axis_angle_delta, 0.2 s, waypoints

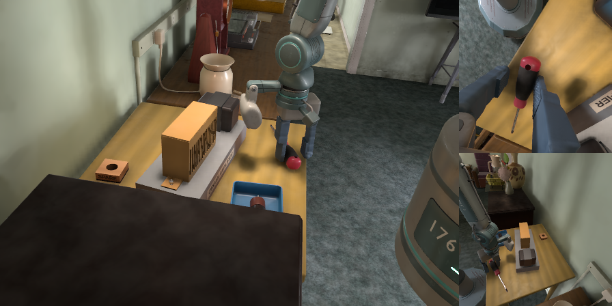R 235 -396 20, -1 1 -100, 98 -22 -1, 47. Base. Camera 672 227 519, -36 -75 -56, -92 39 7

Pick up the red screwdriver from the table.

position: -0.2 0.1 -0.5; rotation: -0.94 -0.33 0.04 0.2
base: 0.0 0.0 0.0
